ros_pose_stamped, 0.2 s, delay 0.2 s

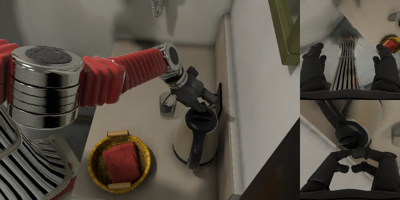R 595 -536 217, 46 -30 -84, -8 92 -37, 0, tips 0 1 147, 18 11 108, -18 11 108, -18 -11 108. L 472 -32 422, 0 0 -100, 0 -100 0, 126, tips 18 74 147, 18 -74 147, -18 -74 147, -18 74 147. Camera 181 -841 900, 36 49 -80, 80 -60 0
right_pose: {position: {x: 0.5949, y: -0.5356, z: 0.2171}, orientation: {x: -0.085, y: 0.955, z: -0.175, w: 0.224}}
right_gripper: {position: 0.0000}
right_thumb: {thumb_x: 0.0005, thumb_y: 0.0006, thumb_z: 0.1468}
right_index: {index_x: 0.0184, index_y: 0.0113, index_z: 0.1080}
right_middle: {middle_x: -0.0184, middle_y: 0.0110, middle_z: 0.1080}
right_ring: {ring_x: -0.0184, ring_y: -0.0110, ring_z: 0.1080}
left_pose: {position: {x: 0.4715, y: -0.0316, z: 0.4223}, orientation: {x: -1.000, y: 0.000, z: 0.002, w: 0.000}}
left_gripper: {position: 0.1261}
left_thumb: {thumb_x: 0.0184, thumb_y: 0.0740, thumb_z: 0.1466}
left_index: {index_x: 0.0184, index_y: -0.0741, index_z: 0.1465}
left_middle: {middle_x: -0.0184, middle_y: -0.0741, middle_z: 0.1465}
left_ring: {ring_x: -0.0184, ring_y: 0.0741, ring_z: 0.1465}

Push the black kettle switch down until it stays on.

right_pose: {position: {x: 0.5286, y: -0.5920, z: 0.2390}, orientation: {x: -0.085, y: 0.955, z: -0.175, w: 0.223}}
right_thumb: {thumb_x: 0.0006, thumb_y: -0.0003, thumb_z: 0.1468}
right_index: {index_x: 0.0184, index_y: 0.0111, index_z: 0.1079}
right_middle: {middle_x: -0.0184, middle_y: 0.0113, middle_z: 0.1087}
right_ring: {ring_x: -0.0184, ring_y: -0.0114, ring_z: 0.1078}
left_pose: {position: {x: 0.4703, y: -0.0315, z: 0.4231}, orientation: {x: -1.000, y: 0.000, z: 0.000, w: 0.000}}
